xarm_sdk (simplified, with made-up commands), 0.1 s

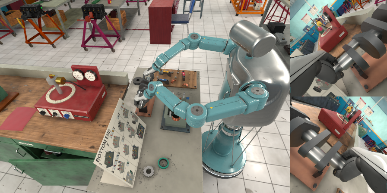R 675 -72 110, -1 0 -100, 100 0 -1, 9, tips 16 39 122, 23 66 124, 6 60 124. L 675 187 112, -1 0 -100, -100 -1 1, 0, tips 15 -42 122, 24 -58 124, 5 -50 123. Base. Camera 434 907 938, 20 -69 -70, -98 -21 -7
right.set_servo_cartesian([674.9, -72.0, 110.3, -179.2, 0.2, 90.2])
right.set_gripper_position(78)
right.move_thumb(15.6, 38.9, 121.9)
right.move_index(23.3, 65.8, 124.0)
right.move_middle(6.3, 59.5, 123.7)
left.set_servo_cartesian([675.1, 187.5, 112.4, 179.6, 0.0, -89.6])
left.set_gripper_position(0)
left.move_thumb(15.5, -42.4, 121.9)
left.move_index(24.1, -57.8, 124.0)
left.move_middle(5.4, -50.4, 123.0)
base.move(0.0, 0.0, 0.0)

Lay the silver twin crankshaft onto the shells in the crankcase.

right.set_servo_cartesian([655.7, -62.9, 151.1, -179.7, 0.2, 90.3])
right.set_gripper_position(0)
right.move_thumb(19.5, 68.3, 106.9)
right.move_index(21.6, 50.5, 119.3)
right.move_middle(5.6, 48.1, 117.5)
left.set_servo_cartesian([656.6, 196.2, 151.7, 180.0, 0.0, -89.7])
left.move_thumb(19.8, -71.6, 105.6)
left.move_index(21.0, -42.8, 118.3)
left.move_middle(4.9, -36.9, 115.2)
base.move(-0.1, -0.2, 0.0)
